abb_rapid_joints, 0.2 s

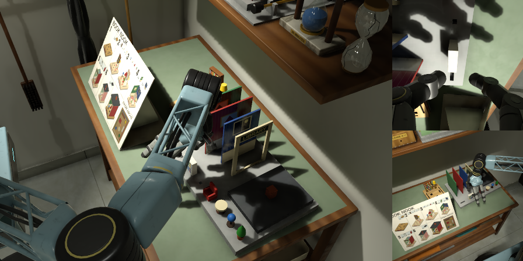R joints 59 77 91 111 -67 79 -137, 652 -2 127, -6 21 -98, -99 -14 3, 36, tips 0 -31 175, 30 124 157, 0 29 178, -30 125 157. Torso joints 465. Base. Camera 374 -700 973, 28 64 -71, 92 -40 0
MoveAbsJ [58.8,77.3,91.1,110.7,-67.4,79.3,-137.4], vmax, fine, tool0;
g_MoveTo 36.4;
Set_thumb [0.0,-30.9,175.4];
Set_index [30.3,124.4,156.8];
Set_middle [0.0,28.8,177.8];
Set_ring [-30.3,124.8,156.9];
Set_torso [464.9];
Set_base [0.0,0.0,0.0];

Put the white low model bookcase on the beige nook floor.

MoveAbsJ [57.8,77.7,89.5,108.8,-67.9,79.3,-137.9], vmax, fine, tool0;
g_MoveTo 36.8;
Set_thumb [0.0,-31.1,175.4];
Set_index [30.3,123.7,157.4];
Set_middle [0.0,29.0,177.6];
Set_ring [-30.3,125.0,157.2];
